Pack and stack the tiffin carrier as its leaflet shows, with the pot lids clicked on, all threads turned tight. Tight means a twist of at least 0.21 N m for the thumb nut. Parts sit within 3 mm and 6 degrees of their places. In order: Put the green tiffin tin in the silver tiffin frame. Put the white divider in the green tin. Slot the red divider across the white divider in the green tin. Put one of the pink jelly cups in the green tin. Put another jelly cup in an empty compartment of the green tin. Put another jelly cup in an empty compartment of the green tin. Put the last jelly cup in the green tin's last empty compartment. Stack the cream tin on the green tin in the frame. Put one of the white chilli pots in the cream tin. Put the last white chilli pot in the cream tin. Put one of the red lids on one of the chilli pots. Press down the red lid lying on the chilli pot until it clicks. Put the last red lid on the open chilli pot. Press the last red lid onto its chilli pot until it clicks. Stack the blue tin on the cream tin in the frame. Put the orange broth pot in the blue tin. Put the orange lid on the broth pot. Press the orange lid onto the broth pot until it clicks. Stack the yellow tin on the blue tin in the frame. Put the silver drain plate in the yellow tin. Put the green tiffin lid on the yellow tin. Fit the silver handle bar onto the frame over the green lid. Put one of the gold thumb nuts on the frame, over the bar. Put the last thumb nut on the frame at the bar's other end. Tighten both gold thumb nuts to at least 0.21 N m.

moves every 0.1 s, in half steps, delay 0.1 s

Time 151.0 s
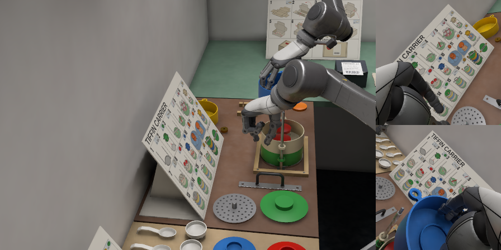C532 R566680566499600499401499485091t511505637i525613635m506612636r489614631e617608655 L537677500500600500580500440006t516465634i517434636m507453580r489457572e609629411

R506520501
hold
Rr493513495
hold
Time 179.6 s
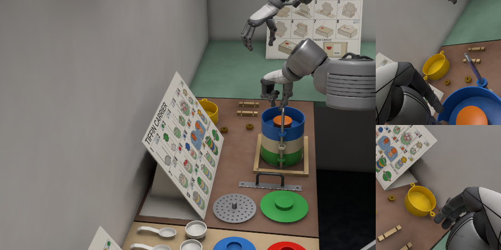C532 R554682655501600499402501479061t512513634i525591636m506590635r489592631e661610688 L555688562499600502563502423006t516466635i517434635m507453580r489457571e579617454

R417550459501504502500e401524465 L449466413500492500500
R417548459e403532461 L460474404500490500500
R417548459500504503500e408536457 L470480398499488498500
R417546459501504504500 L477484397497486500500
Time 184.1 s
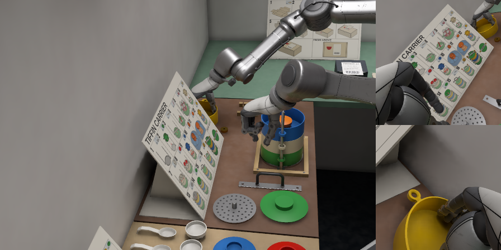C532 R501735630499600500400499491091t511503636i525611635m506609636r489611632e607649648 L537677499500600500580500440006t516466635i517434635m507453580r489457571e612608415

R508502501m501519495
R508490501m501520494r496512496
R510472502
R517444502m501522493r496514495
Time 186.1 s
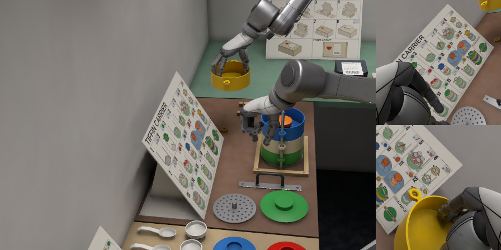C532 R530689617499600500401499486091t511504637i525611635m506611636r489613632e628613669 L537677500500600500580500440006t516466635i517434635m507453580r489457571e612608415

R506496498r493515494
hold
hold
R528474474500498500500m503527490
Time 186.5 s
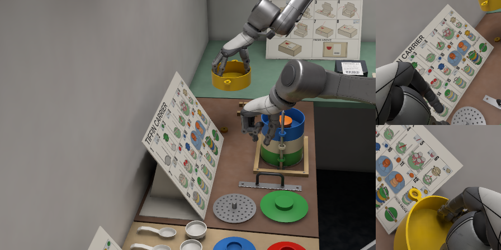C532 R531689616499600500401499486091t511504636i525611635m506611636r489613632e628613669 L537677500500600500580500440006t516466635i517434635m507453580r489457571e612608415

R555450447e512464495
R568440431500498500500
R567446427
R563454422m504527490
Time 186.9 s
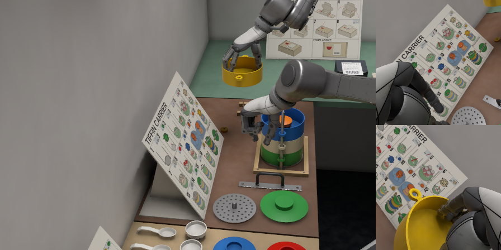C532 R543678603499600500401499485091t511504636i525611635m506611636r489613632e631606669 L537677499500600500580500440006t516466635i517434635m507453580r489457571e612608415

R562460421r492515494
R561464416m504528490e487466469
R561468414e481464458
R560476412m504528489
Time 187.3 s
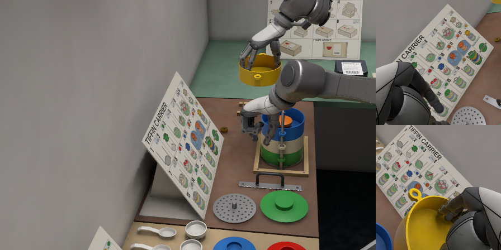C532 R555671585499600500401499485091t511505636i525611635m506612636r489613631e629599663 L537677500500600500580500440006t516466635i517434635m507453580r489457571e612608415

R558484413
R550500425
R543518442r492514494
R530540465
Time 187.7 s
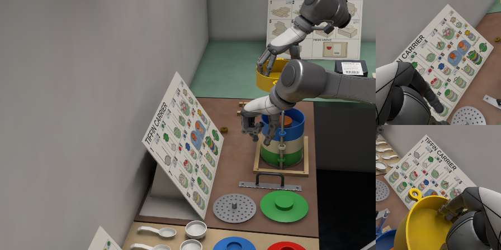C532 R565671569499600500401499485091t511505636i525611635m506612636r489613631e623597654 L537677499500600500580500440006t516466635i517434635m507453580r489457571e612608415

R520554484e471532487
R511552494e476532493
R506540501r491515494
R504522502m505527489
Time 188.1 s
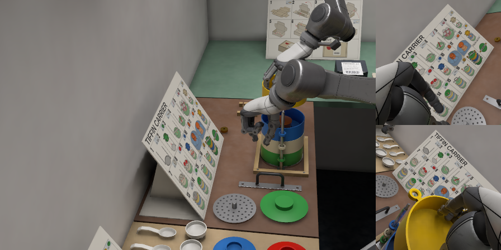C532 R567682566500600500401500485091t511505637i525611635m506612636r489613631e618603653 L537677500500600500580500440006t516466635i517434635m507453580r489457571e611608415

hold
hold
hold
hold
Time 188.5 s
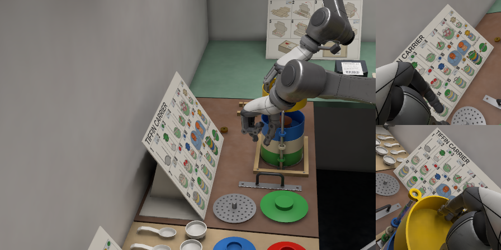C532 R568683566500600500401500484091t511505637i525611635m506612636r489613631e617604653 L537677499500600500580500440006t516466635i517434635m507453580r489457571e612608415

hold
R501500504
R501500504
hold
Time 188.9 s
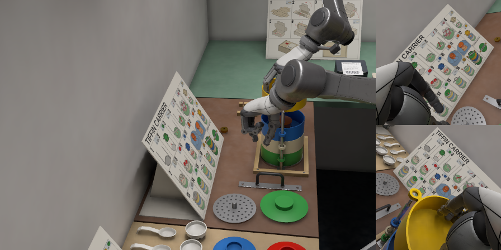C532 R567683567500600500401500484090t511505637i525611635m506613635r489614631e618604653 L537677499500600500580500440006t516466635i517434635m507453580r489457571e612608415

hold
Rr492514495
R503500503500496500500m506527490
R503502503500494500500
R504508505500494500500
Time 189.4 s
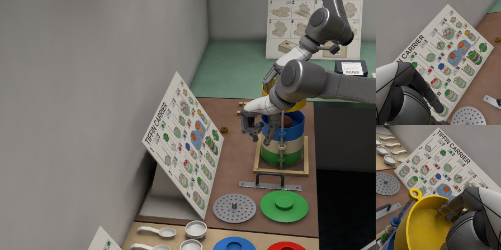C532 R567683567500600500402500482091t511505637i525611635m506613636r489614631e618604654 L537677499500600500580500440006t516466635i517434635m507453580r489457571e612608415

R504516502
R504522502
R503524503r492513495
R501530502m506526490r492512495
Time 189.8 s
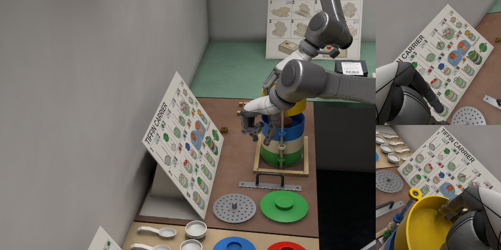C532 R567688567500600500402500481090t511505637i525611635m506613636r489614631e616608654 L537677499500600500580500440006t516466635i517434635m507453580r489457571e612608415

R503538500
R504540502m506525490e487532497
R504534502e490526498
R503522500e492522496
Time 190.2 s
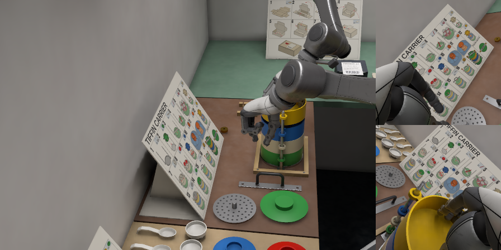C532 R567696567500600500402500481091t511505637i525611635m507613636r489614631e614615654 L537677499500600500580500440006t516466635i517434635m507453580r489457571e612608415

R503508500e496510498
Rr492512496
hold
hold
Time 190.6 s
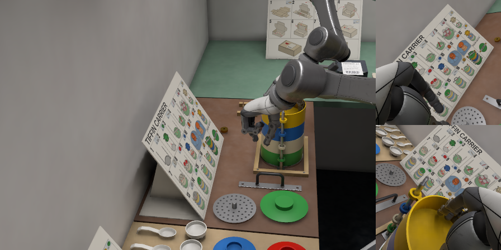C532 R567698567500600500402500481090t511505637i525611635m507613636r489614631e614616654 L537677499500600500580500440006t516466635i517434635m507453580r489457571e612608415

R501500502t497481494i500498500m501504498r498499499 L498506504500502500500t500502500i500497500
R500500503t499491496i500495500m500495499r500493500 L495516507500506500500t499506500i499494500
R498500501t500496497i500492500m500491500r500490500 L492522506500508500500t499508500i500492500
R497500500i501495498m500490500r500489500 L489526506500510500500
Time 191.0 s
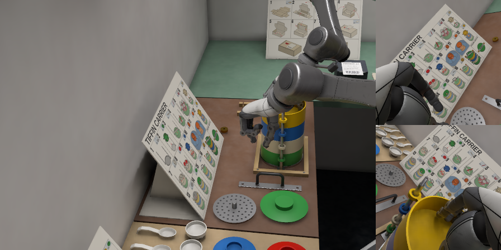C532 R567698567499600500402499481086t511503636i524604637m507607635r489607631e614616654 L536680500500600500578500437014t515471635i516429635m507453580r489457571e610610416

R497500500500500500500m500489500r500489500 L489530509500514500500i500496500
R498498501t500501498i500496499m500495500r500496500 L489534509498518501500
Ri500496500m500495500r500496500 L488536507500520503500
Rt501503499i500495500r500497500 L488536510501520502500
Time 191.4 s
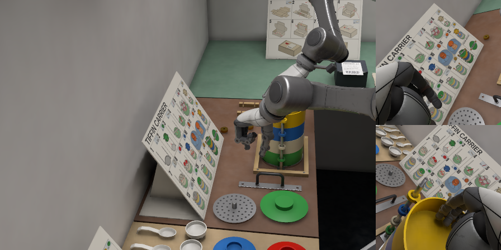C532 R566698567500600500402500481078t511504634i525599635m507597635r489598631e613616653 L533687502500600500570500429019t515474635i517425635m507453580r489457571e607611418

Rt500514500i500491500m500495500r500497500 L489536509500520500500
R501494502t502529497i499483499m500491499 L488536507500522500500
R501478502t500499500i500501500m500501500 L489536506500522500500e474510522
R501460502i500506500m500503500 L491534508500520500500
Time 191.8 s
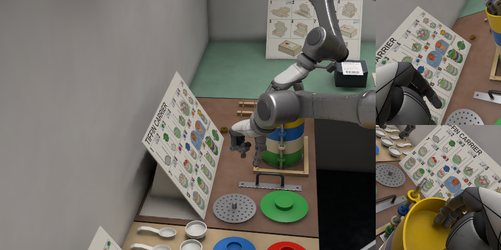C532 R566696567500600500402500481047t514524633i524585635m507590635r489595631e614615653 L529696503501600500556500417019t514474635i517425635m507453580r489457571e601615422

R504448505 L492530506501520502500
R505444512 L492532506500520500500
R503454544e538466534 L492532506498520501500
R502470581e557478560 L492534506498522501500
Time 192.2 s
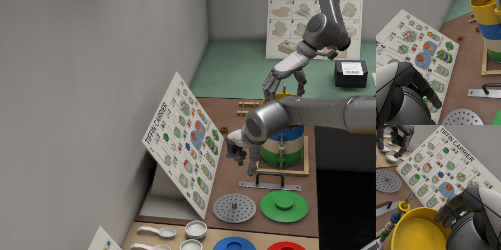C532 R566686571499600500402499481071t512508634i525595635m507595635r489595631e619607657 L527704504500600500543500410019t514474635i517425635m507453580r489457571e596619426

R503480604e570490572 L491532508500522500500
R502484610e575494573 L492534506500520500500
R502484610e577494566 L491536505500520500500
R504484608502498499500e579494559 L490538503500520500500
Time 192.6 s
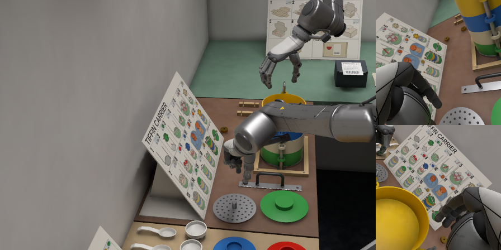C532 R566682593499600500402499481071t512508634i525595635m507595635r489595631e636605672 L525712505500600500528500404019t514474635i517425635m507453580r489457571e591627429

R504484608e580496553 L488538502500520500500
R504484608500498500500e578496545 L488538502500520500500
R504484608500498500500 L488538505500518500500
R504486608502498499500 L487540503500518503500
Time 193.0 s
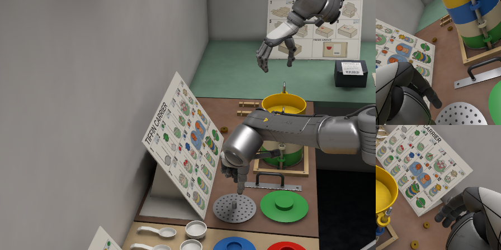C532 R567679617500600500402499479071t512508634i525595635m507595635r489595631e654604683 L522720506501600500514500401019t514474635i517425635m507453580r489457571e587636433

R503486604502498499500 L490534503500514503500
R502488600 L496530501500508500500
R502490581500498500500 L497524500500504500500
R504492561e525496505 L499520498
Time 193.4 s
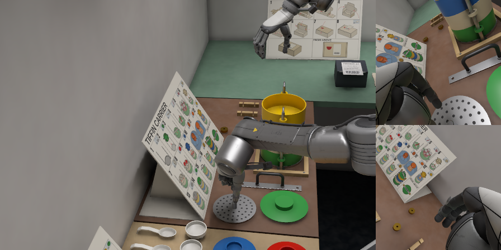C532 R567677636500600500403500477071t512508634i525595635m507595635r489595631e665604687 L520727506500600500506500400019t514474635i517425635m507453580r489457571e585641436

R503494532 L500510500500502500500
R500496510
hold
hold
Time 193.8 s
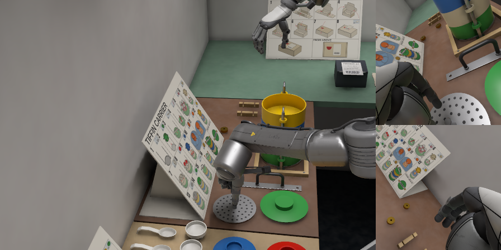C532 R567676642500600500403500477071t512508634i525595635m507595635r489595631e669604688 L519729506501600500505500400019t514474635i517425635m507453580r489457571e584644437

hold
hold
R503500497 L503496497
R503500495
hold
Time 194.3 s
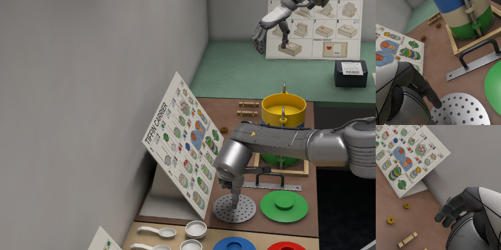C532 R567677641500600500403500477071t512508634i525595635m507595635r489595631e669604688 L520729506500600500505500400019t514474635i517425635m507453580r489457571e585644437

hold
hold
L503510500498500501500t501494500i500504500
L504522502t501493500i500505500e495506509
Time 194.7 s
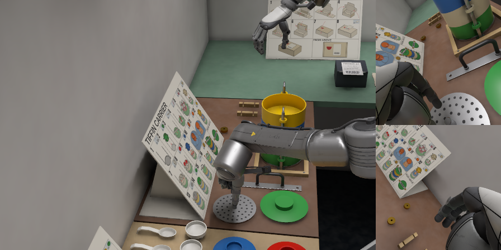C532 R567677641500600500403500477071t512508634i525595635m507595635r489595631e669604688 L520730506500600500505500400018t515473635i517425636m507453580r489457571e585644437

L503526500t501493500i500505500
L500520500t501494500i500505500
L502516499t501495500i500505500
L503508500t501495500i500505500
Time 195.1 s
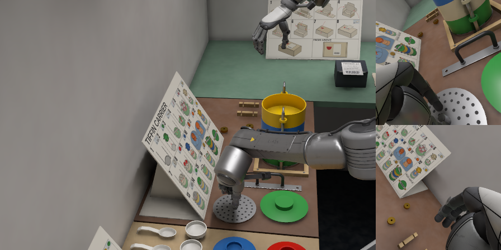C532 R567677641500600500403500477071t512508634i525595635m507595635r489595631e669604688 L520735506500600500505500400006t516465635i517432636m507453580r489457571e584646438

L503502500t501495500i500506500
L503500500t501495500i501506500
Lt500499500i500502500
Lt501494498i501506498m500500499r500500499
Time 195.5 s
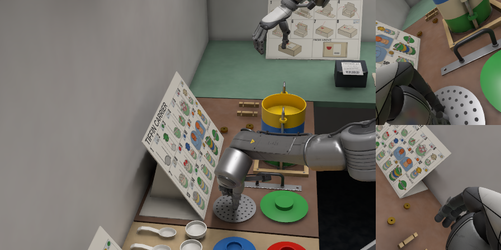C532 R567677641500600500403500477071t512508634i525595635m507595635r489595631e669604688 L520735506500600500505500400002t516462635i517436636m507453580r489457571e584646438

Lt501488496i502511496m500500497r500500497
Lt502484494i503514494m500500496
Lt501485495r500500497
L503496500t501485495i502515495m500500497r500500497
L503482500500498500500t502485495m500500497r500500497
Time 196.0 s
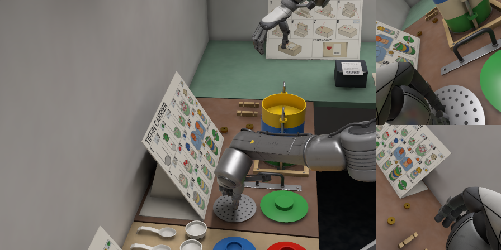C532 R567677641500600500403500477071t512508634i525595635m507595635r489595631e669604688 L520736506500600500505500400000t517461634i518436635m507453576r489456567e584647438

L503466500501496502500t502485495m500500497r500500497
L508446506501490502500t501485495m500500497r500499497
L513428513500482500500t502485495m500500497r500499497e508444488
L519414523500474500500t502485495m500500497r500499497e508428491
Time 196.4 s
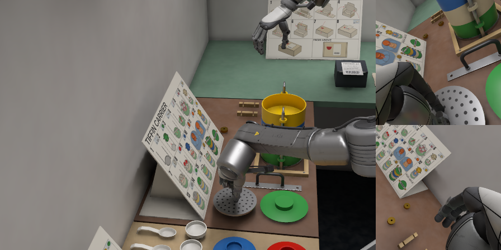C532 R567677641500600500403500477071t512508634i525595635m507595635r489595631e669604688 L521725508500600500513500401000t517461634i517436636m507453572r489456563e586638435

L521406532500470500500t502485495m500500497e514420491
L524408535500466500500t502485495m500500497r500499498e513416500
L523414538500464500500t502485495m500499498
L524422542500464500500t502485495m500499498r500498499
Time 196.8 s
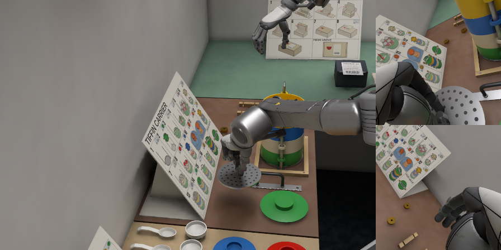C532 R567677641500600500403500477071t512508634i525595635m507595635r489595631e669604688 L525706515499600499537500407000t517461634i517436636m507452569r489455561e589620434

L526426544500464500500t502485495
L527430545502464499500t502485495
L527434548503464500500t502485495
L526440551501464502500t502485495
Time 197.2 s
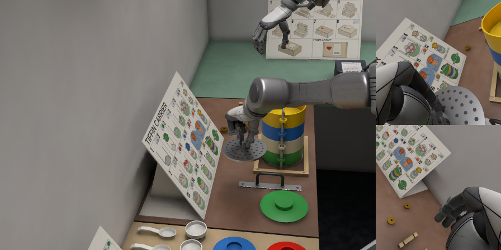C532 R567677641500600500403500477071t512508634i525595635m507595635r489595631e669604688 L530693524500600499557500418000t517461634i517436636m507452568r489453560e591610435

L528442552500464500500t502485495
L530448553502464499500t502485495
L531450557502464499500t502485495
L533454559500464500500t502485495e481474552
